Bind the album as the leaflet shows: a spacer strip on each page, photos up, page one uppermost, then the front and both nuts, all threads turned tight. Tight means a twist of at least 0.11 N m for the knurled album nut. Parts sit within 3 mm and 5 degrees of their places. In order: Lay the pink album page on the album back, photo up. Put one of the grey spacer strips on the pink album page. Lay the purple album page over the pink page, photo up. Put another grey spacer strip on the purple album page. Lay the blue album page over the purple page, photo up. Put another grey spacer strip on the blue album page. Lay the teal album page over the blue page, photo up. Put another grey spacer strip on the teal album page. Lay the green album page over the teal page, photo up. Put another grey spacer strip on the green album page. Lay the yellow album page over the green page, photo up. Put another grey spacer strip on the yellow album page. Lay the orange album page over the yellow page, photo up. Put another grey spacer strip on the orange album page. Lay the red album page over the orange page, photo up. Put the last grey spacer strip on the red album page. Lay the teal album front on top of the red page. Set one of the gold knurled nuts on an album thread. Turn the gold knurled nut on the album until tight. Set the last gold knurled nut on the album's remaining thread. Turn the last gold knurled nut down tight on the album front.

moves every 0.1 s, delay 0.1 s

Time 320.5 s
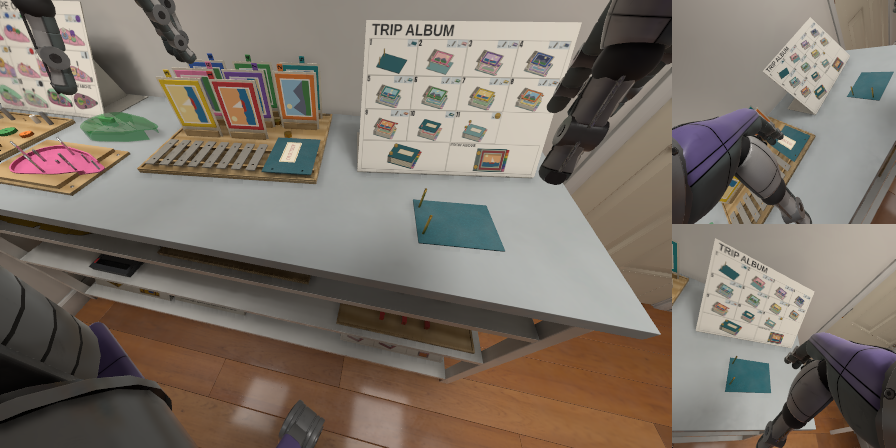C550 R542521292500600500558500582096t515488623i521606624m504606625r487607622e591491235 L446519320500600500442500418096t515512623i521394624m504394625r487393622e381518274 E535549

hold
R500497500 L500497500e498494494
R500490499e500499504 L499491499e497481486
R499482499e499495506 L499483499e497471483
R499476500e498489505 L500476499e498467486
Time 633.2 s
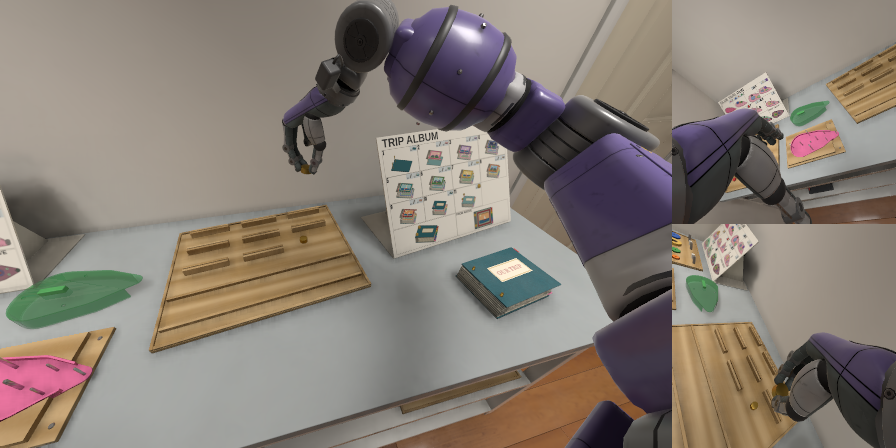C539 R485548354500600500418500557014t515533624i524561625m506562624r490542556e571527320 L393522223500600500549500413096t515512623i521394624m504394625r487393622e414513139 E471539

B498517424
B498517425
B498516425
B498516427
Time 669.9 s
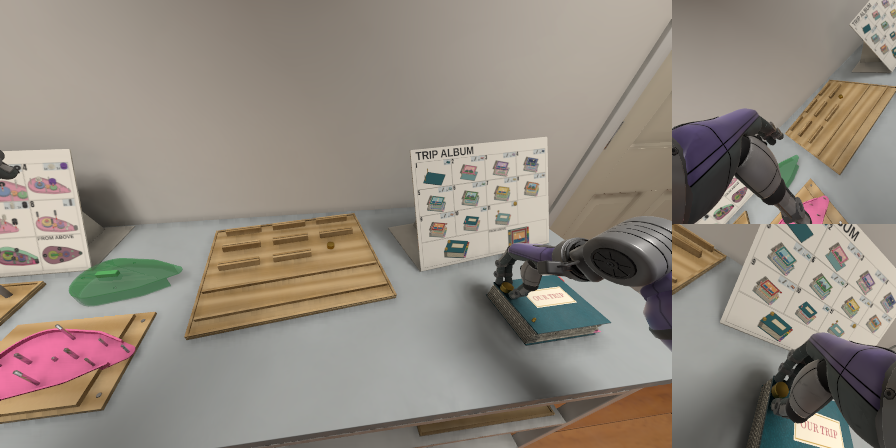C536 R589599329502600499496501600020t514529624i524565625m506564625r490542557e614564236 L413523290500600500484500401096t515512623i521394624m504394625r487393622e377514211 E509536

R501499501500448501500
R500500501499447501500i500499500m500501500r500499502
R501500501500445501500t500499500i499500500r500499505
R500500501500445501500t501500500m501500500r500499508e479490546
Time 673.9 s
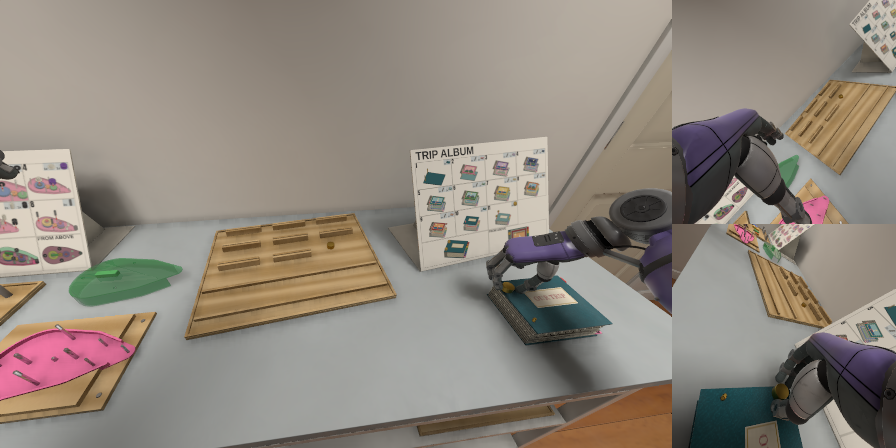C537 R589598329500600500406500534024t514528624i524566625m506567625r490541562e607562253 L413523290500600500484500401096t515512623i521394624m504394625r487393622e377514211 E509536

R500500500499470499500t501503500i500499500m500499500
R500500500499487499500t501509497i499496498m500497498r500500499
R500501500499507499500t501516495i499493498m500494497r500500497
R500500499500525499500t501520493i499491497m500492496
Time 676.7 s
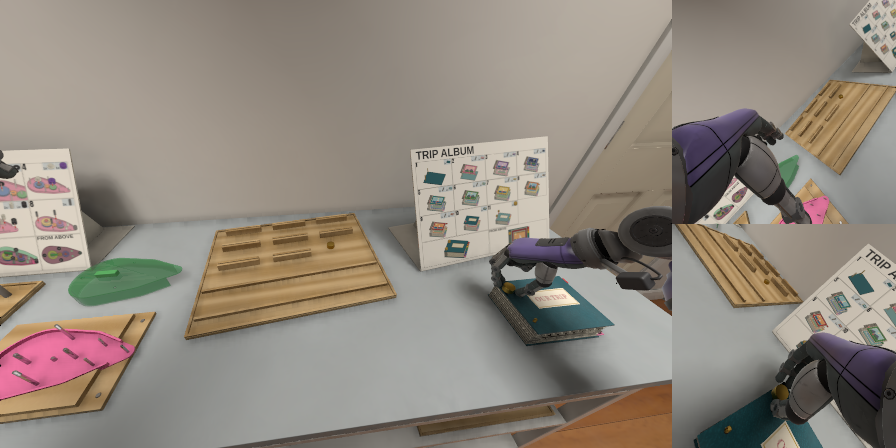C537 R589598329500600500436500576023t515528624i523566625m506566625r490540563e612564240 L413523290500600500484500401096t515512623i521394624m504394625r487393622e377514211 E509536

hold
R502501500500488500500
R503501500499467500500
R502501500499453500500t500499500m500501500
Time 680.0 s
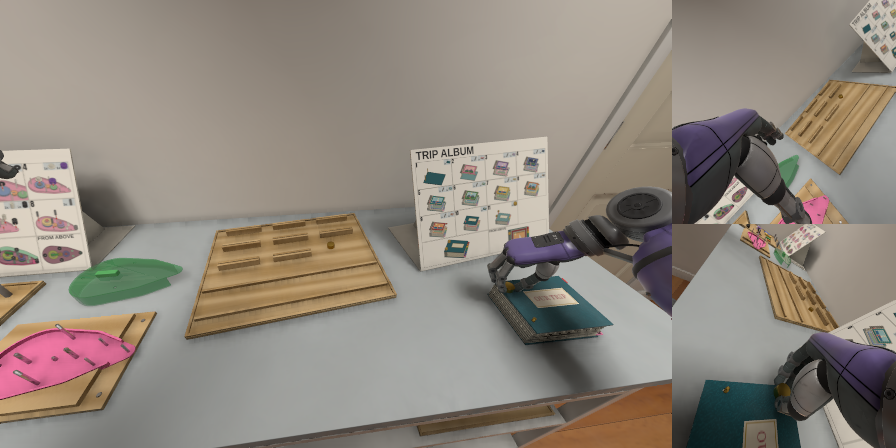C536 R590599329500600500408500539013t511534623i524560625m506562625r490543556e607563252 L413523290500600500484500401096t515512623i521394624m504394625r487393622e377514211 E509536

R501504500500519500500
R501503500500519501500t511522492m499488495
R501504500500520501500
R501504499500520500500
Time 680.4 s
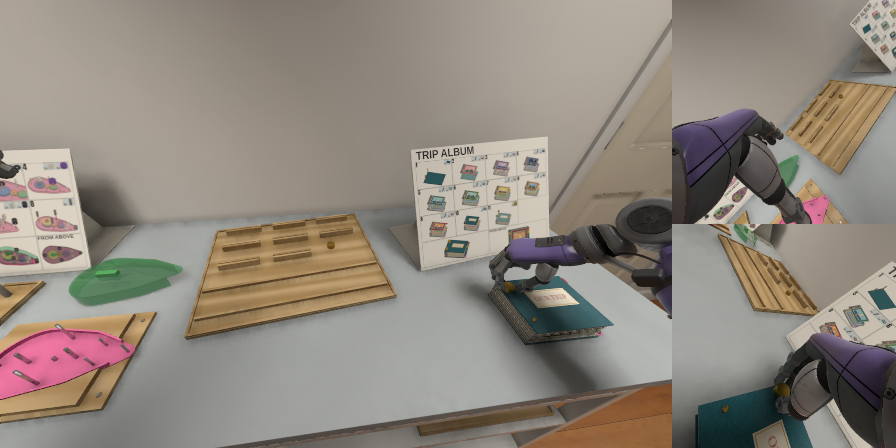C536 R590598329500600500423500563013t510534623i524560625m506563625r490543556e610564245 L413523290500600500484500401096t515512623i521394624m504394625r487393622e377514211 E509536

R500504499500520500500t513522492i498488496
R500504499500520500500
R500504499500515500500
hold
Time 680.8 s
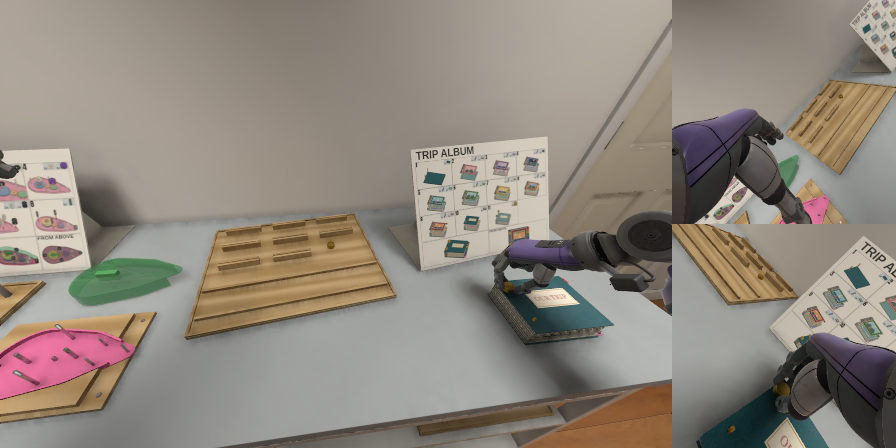C536 R590599329501600500443500582011t510535623i525560625m505562625r490543556e612565239 L413523290500600500484500401096t515512623i521394624m504394625r487393622e377514211 E509536

R500503500500502501500t514521492i496487495
hold
Rt515522491
R501504500500501500500
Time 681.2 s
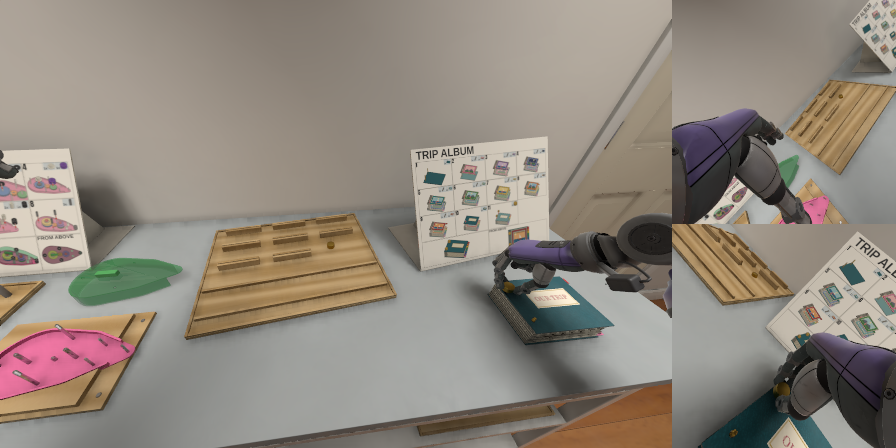C536 R590599329500600500446500584011t511535623i524560625m505562625r490543556e613565238 L413523290500600500484500401096t515512623i521394624m504394625r487393622e377514211 E509536

R500501500500498500500t510513496i498492497m500493497
R500502500500494500500t502502500i500499500m500499500
R500503500500490500500t499499500i500501500m500501500
R500501500500488500500t499499500i500501500m500501500
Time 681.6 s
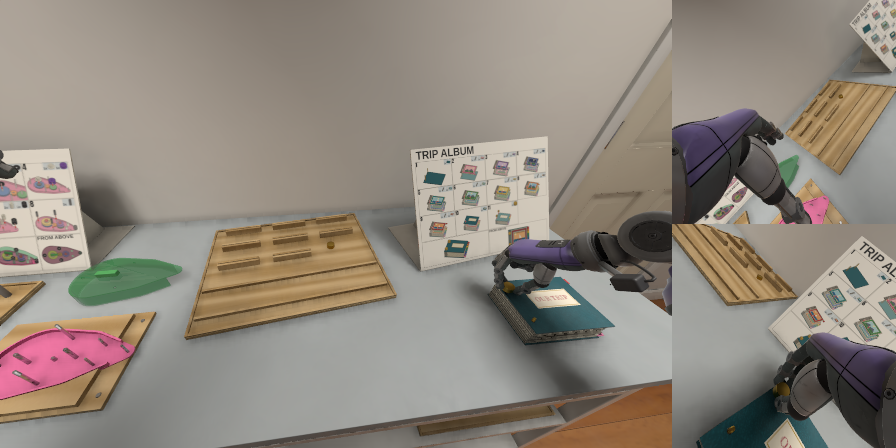C536 R590598329500600500440500580013t511534624i525561626m505562625r490543556e612565239 L413523290500600500484500401096t515512623i521394624m504394625r487393622e377514211 E509536

R500500500500488500500t499498500i499502500m500502500
R500499500500490500500t499498500i500502500m500502500
R500498500500493500500t501494500i500505500m500505500r500499503
Rt503494501i500504500m501505500r500498506
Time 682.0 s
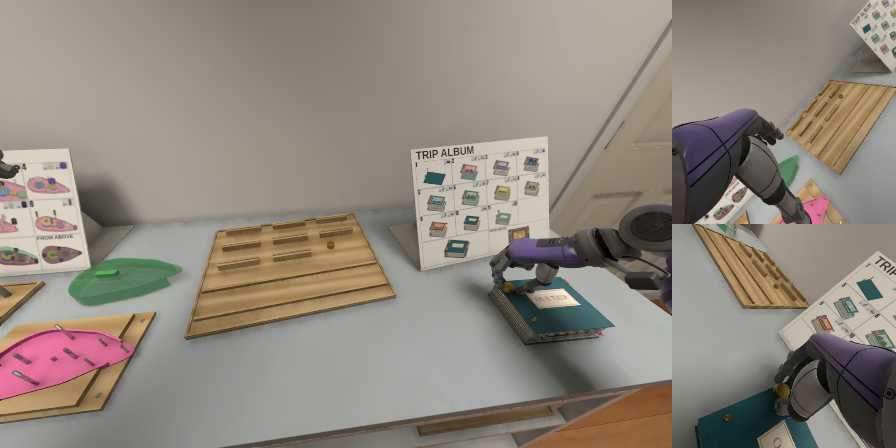C537 R590598329500600500428500569018t511531624i524564626m505565625r490543556e611565242 L413523290500600500484500401096t515512623i521394624m504394625r487393622e377514211 E509536

Ri499503500m501503500r500497507
Rt503499500m501499500r500499506
Rr500500504
R500500500500493500500t501501500i500499500m500498500
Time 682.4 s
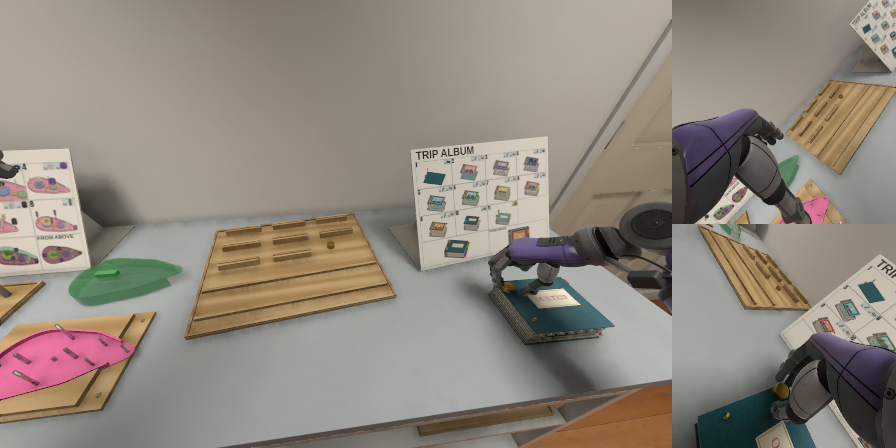C536 R590598329500600500427500568027t514526624i524568626m506568625r490540564e611565243 L413523290500600500484500401096t515512623i521394624m504394625r487393622e377514211 E509536

R501501501500476500500
R501501503500463500500t500502500i500497499m500497500r500500501
R500500503500461500500t501505499i500496499m500497499
R499499501500468500500t500501500i500498500m500499500
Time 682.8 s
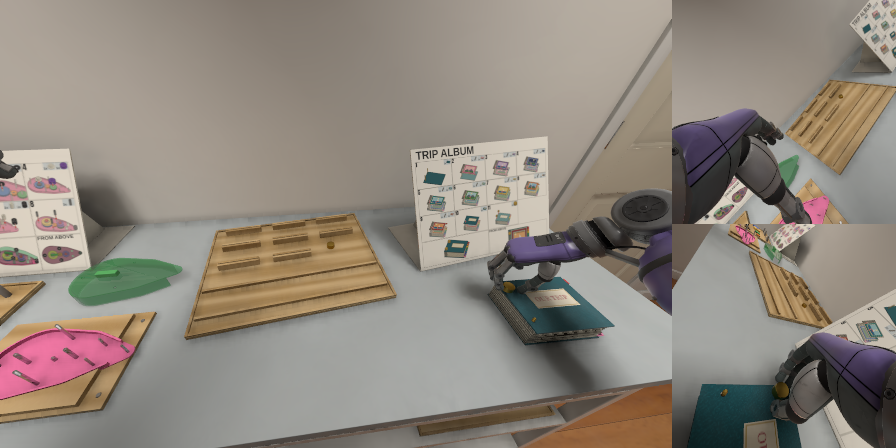C537 R590598329500600500407500536023t515528624i524565625m506566625r490540566e607564250 L413523290500600500484500401096t515512623i521394624m504394625r487393622e377514211 E509536

R499499500500483500500t500503500i500501500m500496500
hold
Rt500504500m500495500
R500500500499500499500t500501500i500499500m500499500
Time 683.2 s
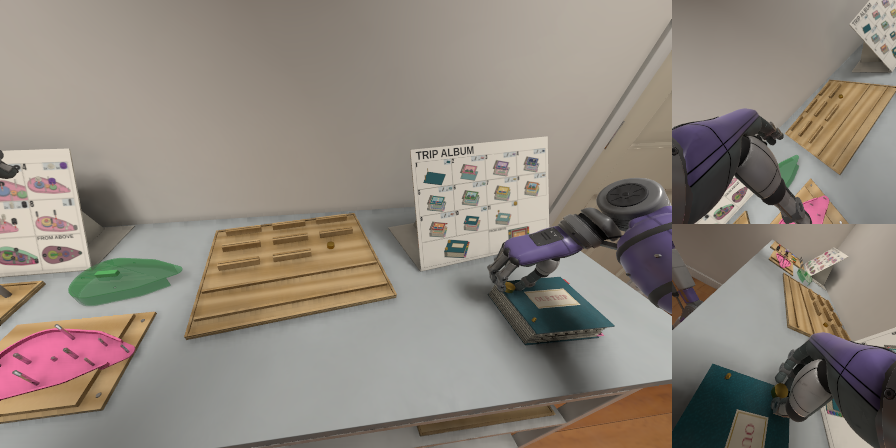C536 R590598329499600501401499515019t515531624i524566625m506563625r490540566e603561259 L413523290500600500484500401096t515512623i521394624m504394625r487393622e377514211 E509536

Rt501507498i499496499m500496498r500500498
R500500500500500500500t501512496i499494499m500494497r500500497
Rt501512496i499495499
Rt501514496i499494499m499493497r500500497
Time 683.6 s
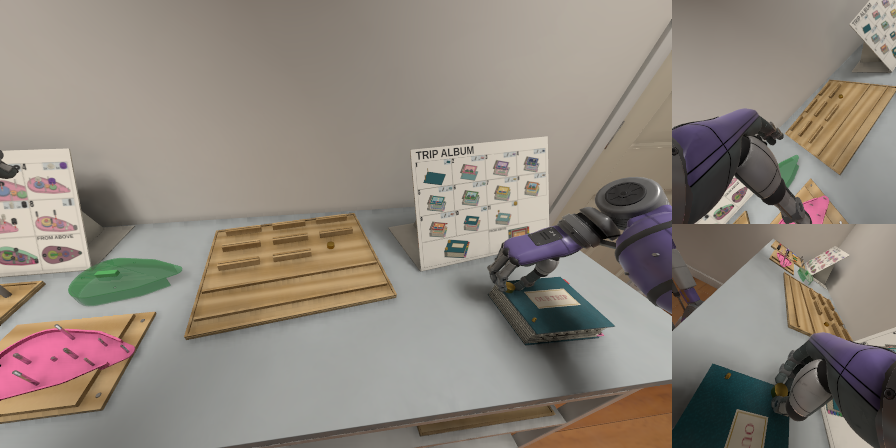C537 R590598329500600500401500514015t515532624i523563625m507562625r490541564e603561259 L413523290500600500484500401096t515512623i521394624m504394625r487393622e377514211 E509536

R500500499t501514496i499494498r500500497
Rt501515496i499493498m499492497
R500500500t502515495m500491497r500500497
hold
hold
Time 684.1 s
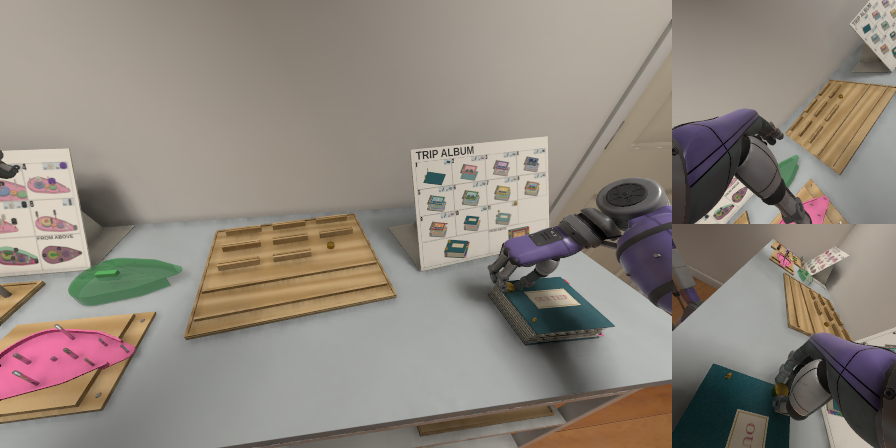C537 R590598329500600500401500515014t515533624i523563625m506561625r490541560e603561259 L413523290500600500484500401096t515512623i521394624m504394625r487393622e377514211 E509536

R500501500r500501498
R500503500
R500505500
R500506500500501500500t502516495i499492498m500492496r500501499
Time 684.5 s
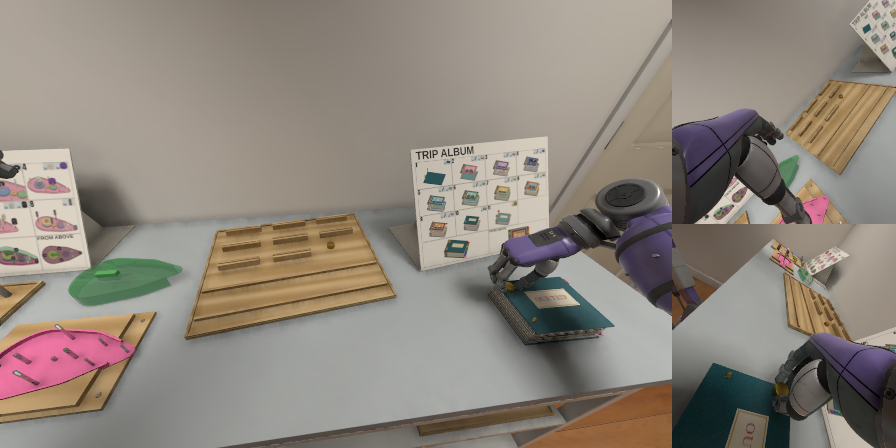C536 R590598329500600500401500515014t515533624i523563625m506560625r490542557e603561259 L413523290500600500484500401096t515512623i521394624m504394625r487393622e377514211 E509536

Rt502518494i499491498m500491496
R500505500500502499500t502520493i499490497m500490495r500501499
R500504500500505500500t502521492r500501499
R500504499499512500500
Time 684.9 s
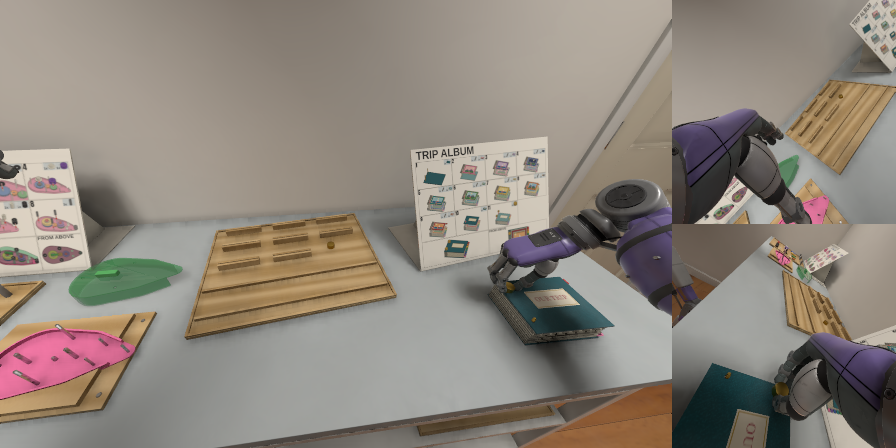C536 R590599330501600501401500517013t515533624i524562625m506560625r490543556e603561259 L413523290500600500484500401096t515512623i521394624m504394625r487393622e377514211 E509536

R500504499499517500500t503521492
R500503499500519500500
R500503500500519500500
R500504500500520500500t508521492m499488495
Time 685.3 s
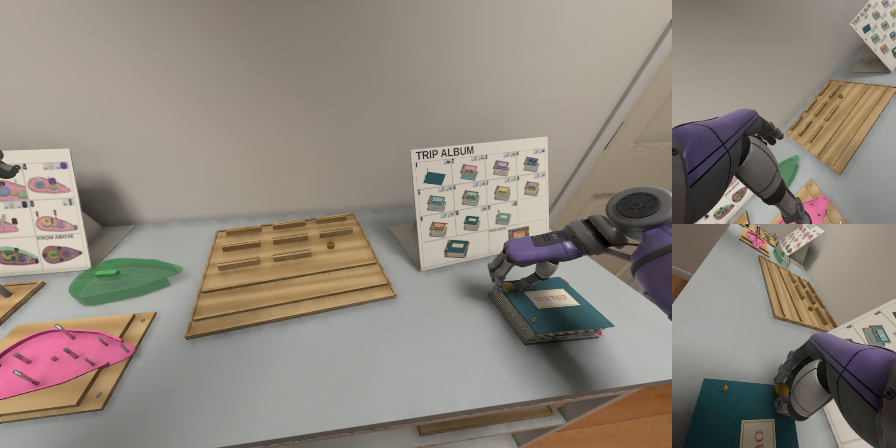C536 R590598329501600500408501540013t511534623i524562625m507561625r490543556e606563253 L413523290500600500484500401096t515512623i521394624m504394625r487393622e377514211 E509536

R500504500500520501500
R500504499500520501500
R500503499500520500500t511521493i498491497
R499503499500519500500i497489496m499491496
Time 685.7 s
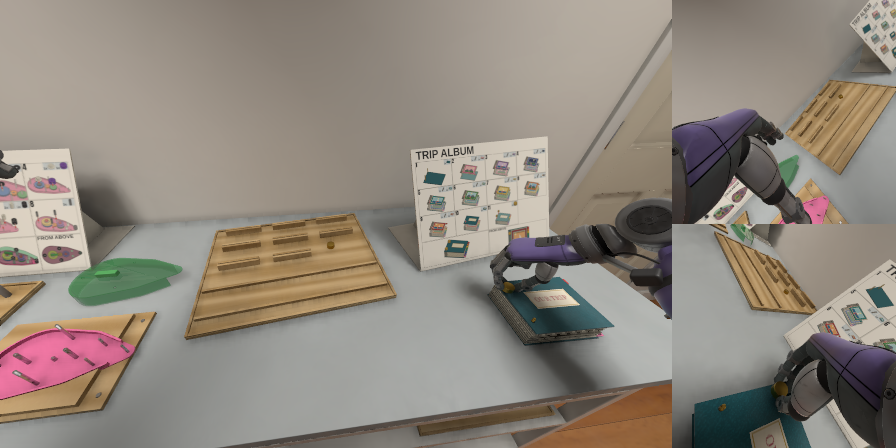C536 R590599329501600500424500564010t510535623i525562625m506559624r490543556e609565245 L413523290500600500484500401096t515512623i521394624m504394625r487393622e377514211 E509536

R499504499500519501500
R499504499500519501500t513519493i497488496
R500504499500517500500
R500503500500509500500t516519493
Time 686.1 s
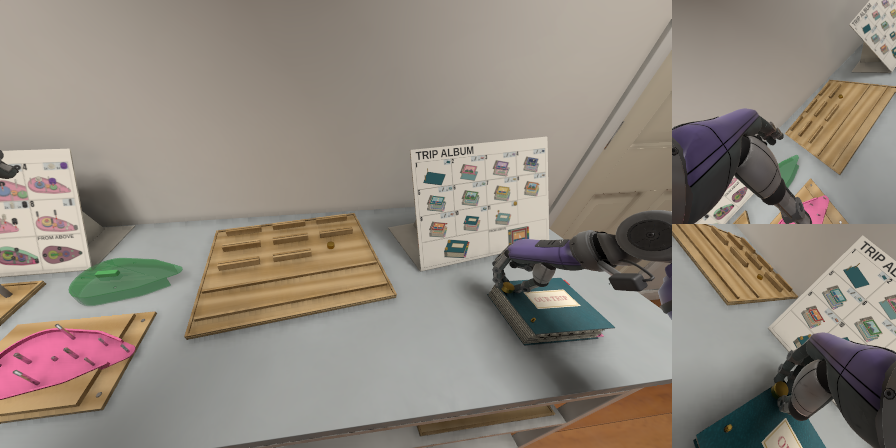C536 R590599329500600500444500583009t508536622i525562625m506558624r490543556e612566240 L413523290500600500484500401096t515512623i521394624m504394625r487393622e377514211 E509536

hold
hold
R500502500500496500500t511512497i497492498m500495498
R500503500500490500500t502502500i499499500m500499500
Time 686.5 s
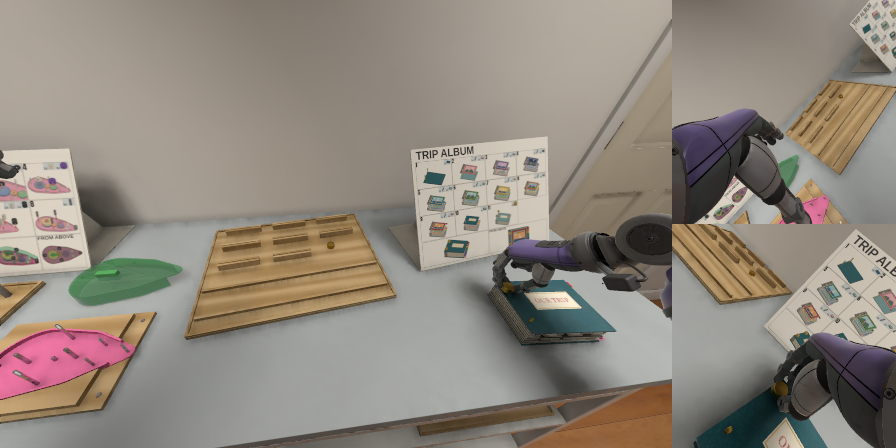C536 R590599329501600500446500584009t509536622i525562625m506558624r490543556e612566239 L413523290500600500484500401096t515512623i521394624m504394625r487393622e377514211 E509536

R500502500500488500500t499499500i500501500m500501500
R500500500500488500500t499499500m500502500
R500499500500490500500t499498499i500501499m500502499
R500498500500492500500t500498500i500502500m500502500
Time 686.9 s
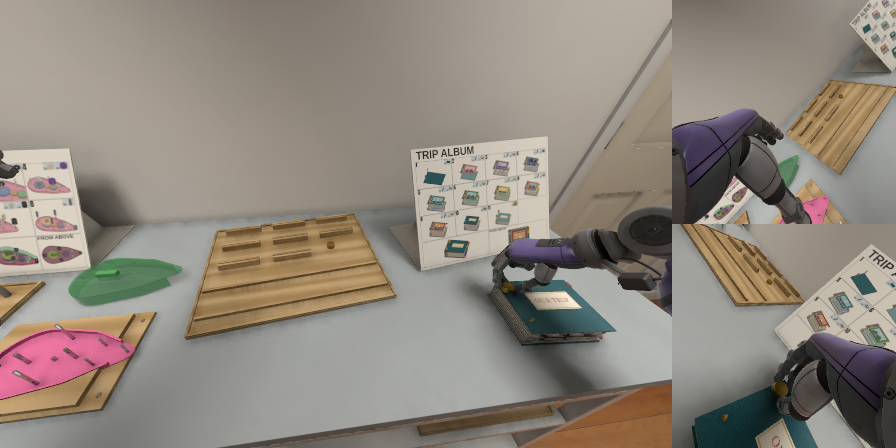C537 R590598329500600500433500574013t509534623i525564625m506560625r490543556e611566241 L413523290500600500484500401096t515512623i521394624m504394625r487393622e377514211 E509536

R500498500500496500500t502494500i500505500m500506500r500499503
Rt504494501i499504500m500507500r500499505
Rt505495501i499502500m501505500r500499505
Ri499499500m501501501r500499505
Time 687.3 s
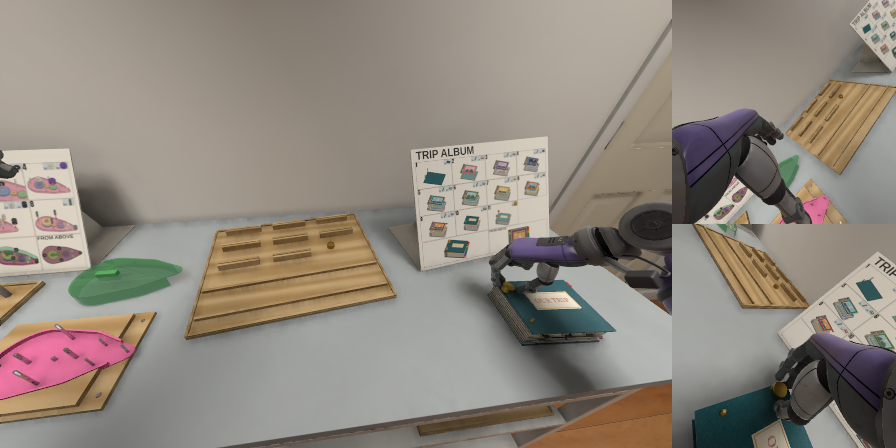C536 R590598329500600500429500570025t511528623i525569625m506567624r490542559e611566243 L413523290500600500484500401096t515512623i521394624m504394625r487393622e377514211 E509536

R500500500500497500500t503499501i499498500r500498506
R499500500499485500500t502503500i499499500
R498501500499472501500t501501500i500499500m500498500
R498501501500468501500t500502500i500499500
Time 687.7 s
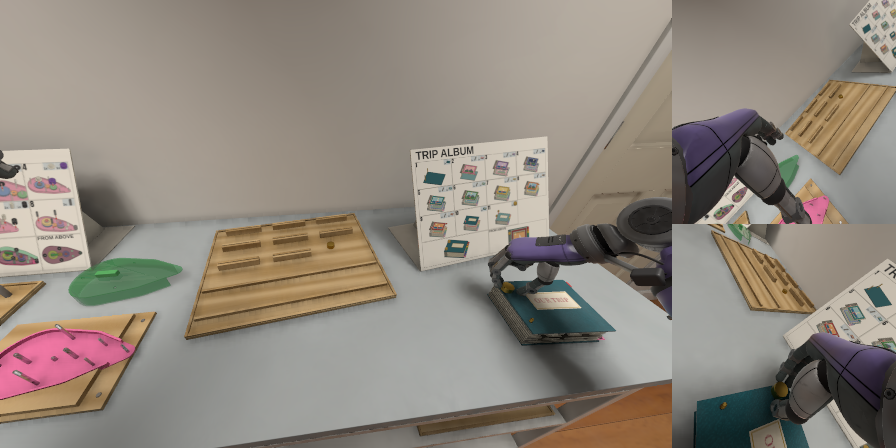C536 R590598329500600500419500558024t515528624i523567625m507567625r490540566e610565245 L413523290500600500484500401096t515512623i521394624m504394625r487393622e377514211 E509536

R499500501500472500500t501508498i500495499m499495498r500500498
R500499500500482500500t500503500i500496500m500495500r500501500
Rt500497501r500500501
Rt500498500i500501500m500501500r500500501
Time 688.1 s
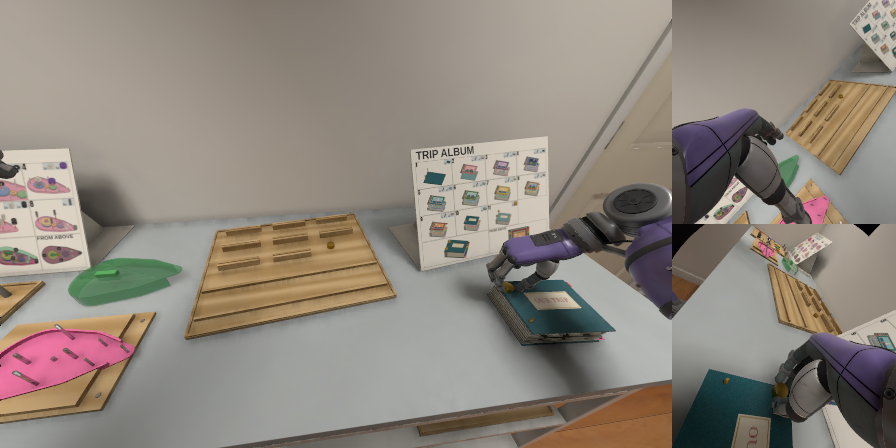C537 R589598329499600500404499528018t515531624i524564625m506563625r490541565e605563255 L413523290500600500484500401096t515512623i521394624m504394625r487393622e377514211 E509536

Rt501509498i499497499m500497498r500500499
Rt502519494i499493497m499493496r500500497
Rt502522493i499490497m499490496r500500497
Rt502519493r500500497
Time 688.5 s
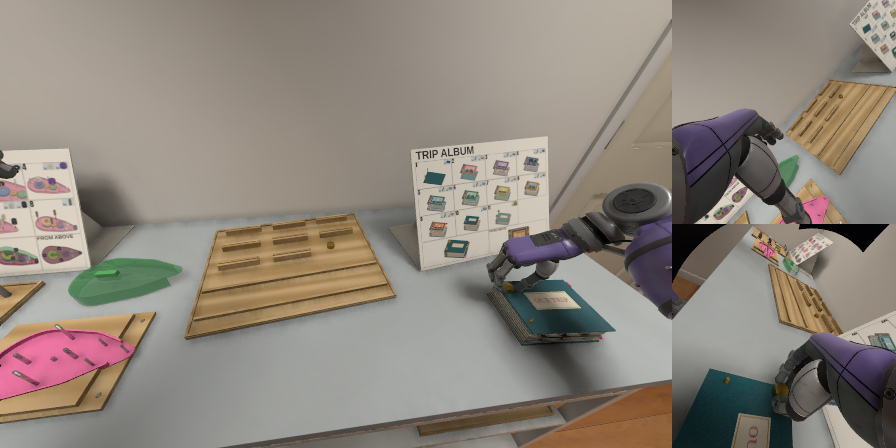C537 R589598329499600500404500528015t516533623i524563624m506562624r490540564e605563255 L413523290500600500484500401096t515512623i521394624m504394625r487393622e377514211 E509536

Rt501512496i499493498m500493498r500500497
Rr500500497
Rt500512496r500500497
Rr500501497
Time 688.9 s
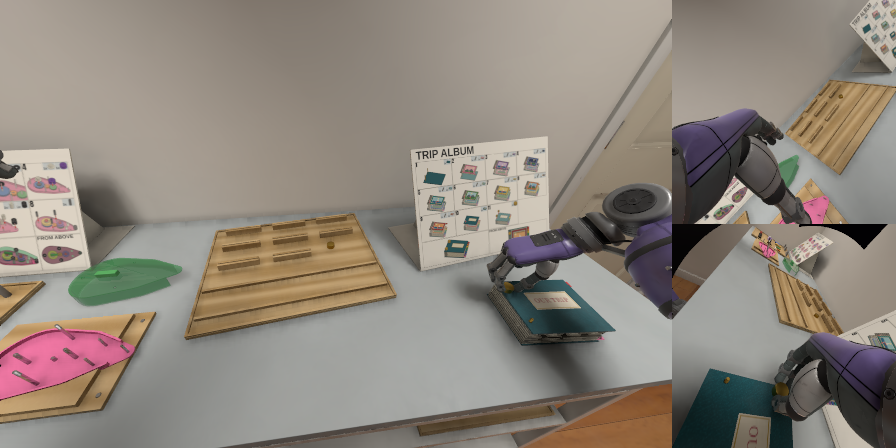C537 R589598329499600500404500528014t516533623i524563624m505561625r490540560e605563255 L413523290500600500484500401096t515512623i521394624m504394625r487393622e377514211 E509536

hold
R499500500
R499502500r500501498
R499504500500500499500
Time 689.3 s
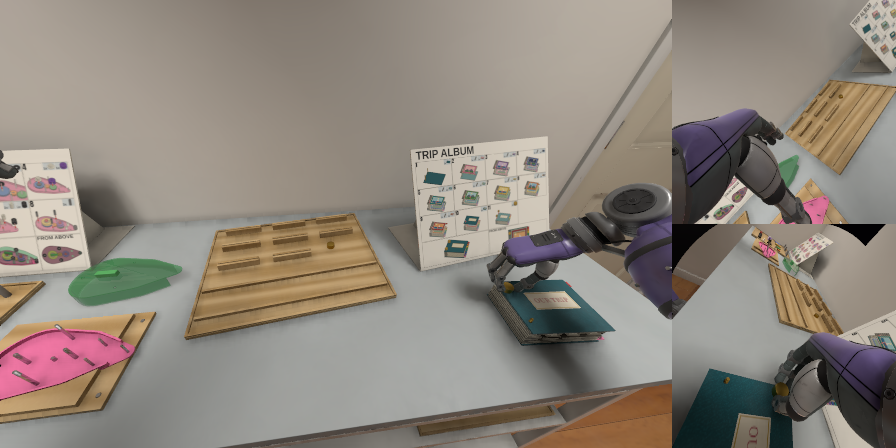C537 R589598329499600500404500528014t515533623i524563624m506561625r490541558e605563255 L413523290500600500484500401096t515512623i521394624m504394625r487393622e377514211 E509536

R500506500
R500506500500501500500t501515495i498493498m500494497r500501499
R500506500500502500500t502518494i498492498m500493497
R500505500499503500500t502520492i498490497m500492496
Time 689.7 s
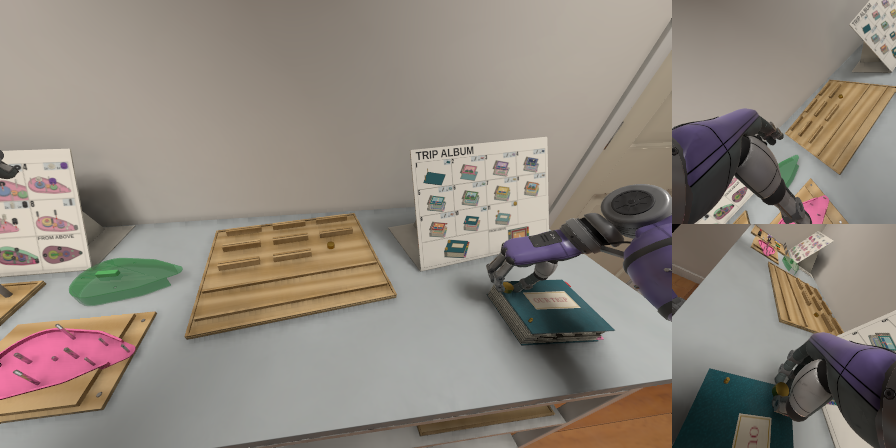C536 R589599329500600500404500529013t515533623i524563624m506560624r490543556e605563255 L413523290500600500484500401096t515512623i521394624m504394625r487393622e377514211 E509536

R500504500499509500500t502520493
R500504500500514500500
R500504499500517500500
R500504499500517500500
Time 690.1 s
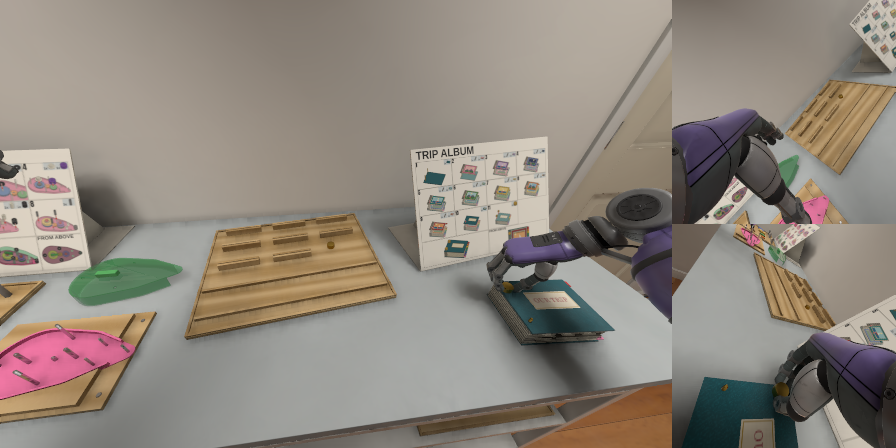C536 R589599329500600500410500543013t513533623i524562624m506561624r490543556e606564252 L413523290500600500484500401096t515512623i521394624m504394625r487393622e377514211 E509536

R500504500500517500500
R500504500500518501500t507520493m500491496
R501504500500518501500
R501504500500517500500
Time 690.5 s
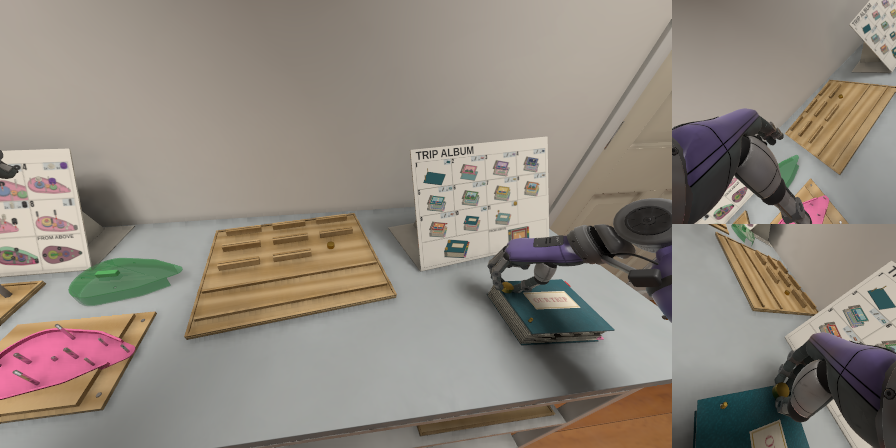C536 R589599329500600500423500564013t510534623i524561624m506561624r490543556e609566245 L413523290500600500484500401096t515512623i521394624m504394625r487393622e377514211 E509536

R500504499499517500500t510519493
R500504499499518501500
R500504499500518501500
R500504499500517500500t512518494i497490497
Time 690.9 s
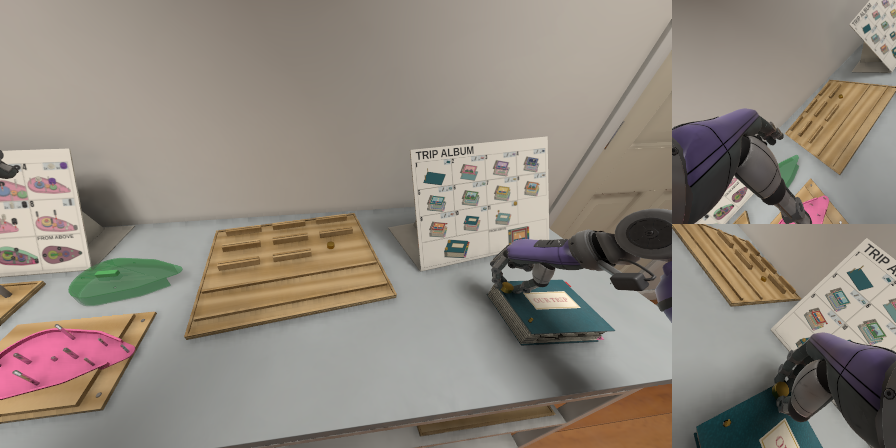C536 R589599329500600500442500581011t509536622i524562624m506560624r490543556e611567240 L413523290500600500484500401096t515512623i521394624m504394625r487393622e377514211 E509536

R499504500500511500500
R500504500t515518493
hold
Rt516518493i497489496
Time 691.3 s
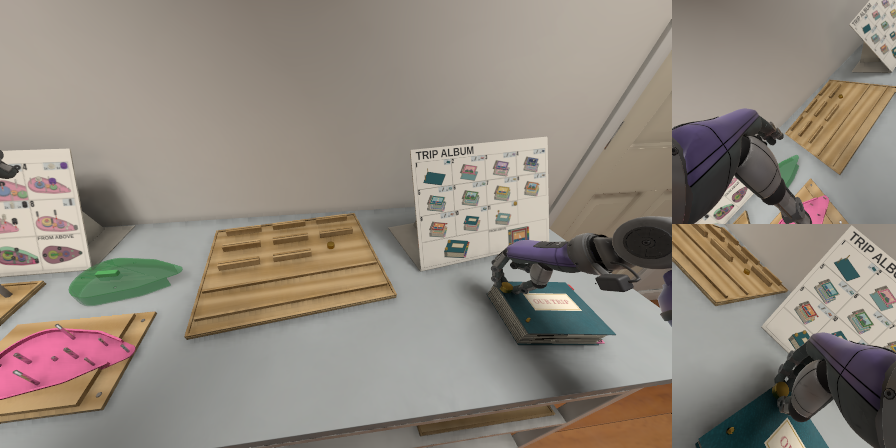C536 R589599329500600500452500588011t509536622i524562625m506561624r490543556e612567238 L413523290500600500484500401096t515512623i521394624m504394625r487393622e377514211 E509536

R500501500500499500500t512514496i498491497m500493497
R500502500500495500500t504505499i499497499m500498499
R501503500500491500500t499500500i500501500m500501500
R501502500499488500500t498499500m500502500
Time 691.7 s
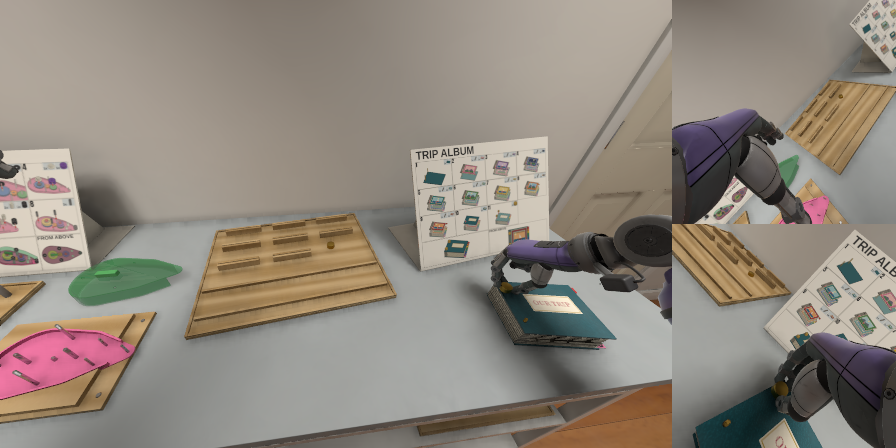C536 R589599329500600500447500585012t510535623i524563625m506561624r490543556e612567238 L413523290500600500484500401096t515512623i521394624m504394625r487393622e377514211 E509536

R500501500499488500500t498498500i500501500m500502500
R500499500500490500500t498497500i500501500m500502500
R501498500500493500500t498497500i500502500m500503500
R501498500500496500500i500502500
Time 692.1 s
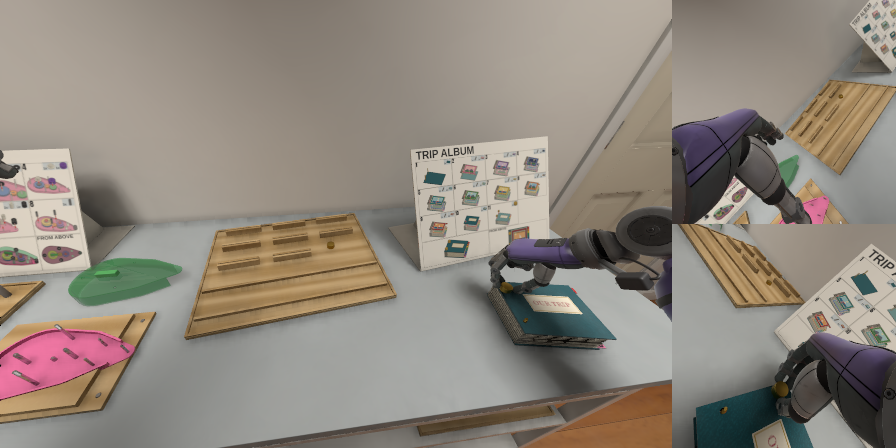C537 R589598329500600500434500575017t509532623i525565625m506564624r490543556e611567241 L413523290500600500484500401096t515512623i521394624m504394625r487393622e377514211 E509536

Rt500499500
Rm500499500
Rm500499500
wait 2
R498501500500487500500i500499500
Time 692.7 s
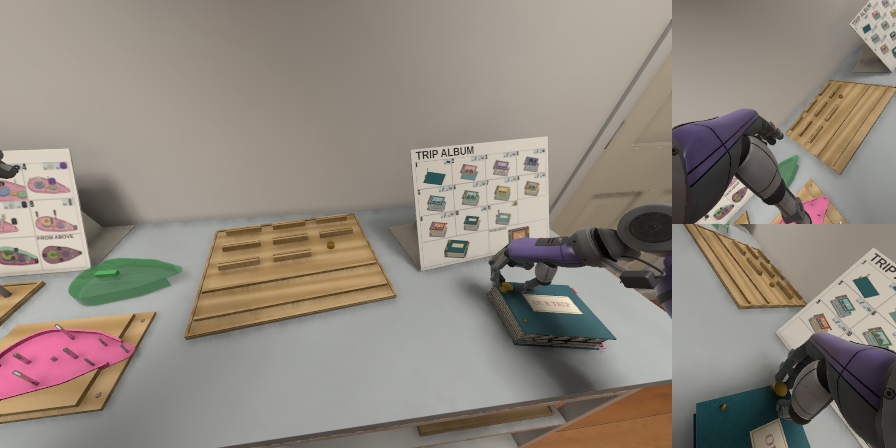C537 R589598329500600500432500573020t508531622i525567625m506565624r490543556e611566242 L413523290500600500484500401096t515512623i521394624m504394625r487393622e377514211 E509536

R497501500500474500500t507498502i499498500m500500501r500497511
R498501501500471500500t507500501r500497510
R499500501500475500500t506507499i499496499m500497499r500499506
R499500500500485500500t503515496i499492498m500493497r500501498
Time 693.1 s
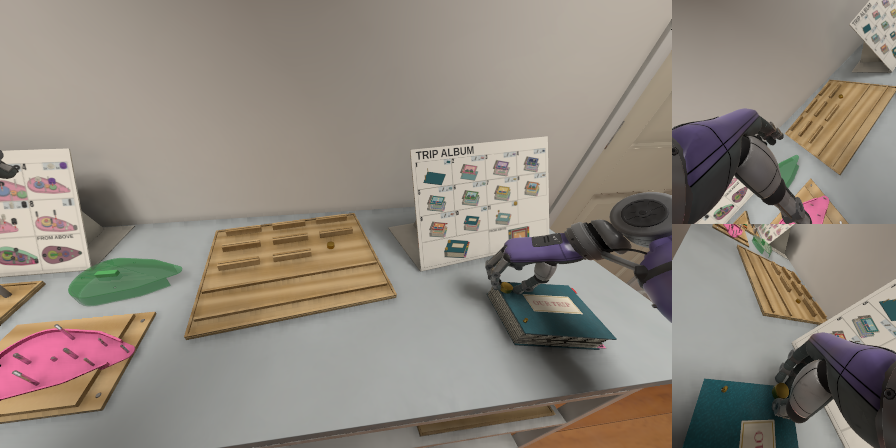C537 R588598329500600500411500546020t514530624i524565625m506565625r490540565e608566249 L413523290500600500484500401096t515512623i521394624m504394625r487393622e377514211 E509536

Rt503522493i499490497m500490496r500500497
R500499500t502520493i499490497r500500497
Rt502520493i498490497m499490497r500500497
Ri498489497m499490496
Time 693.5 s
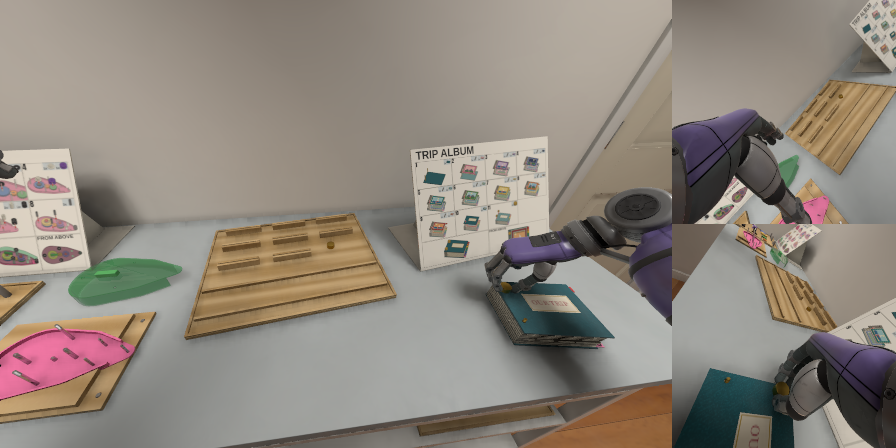C536 R588598329500600500408500538014t515534623i524563625m506562624r490541561e606565252 L413523290500600500484500401096t515512623i521394624m504394625r487393622e377514211 E509536

Rr500501497
hold
hold
R500500500t502520492r500501498
R500503500
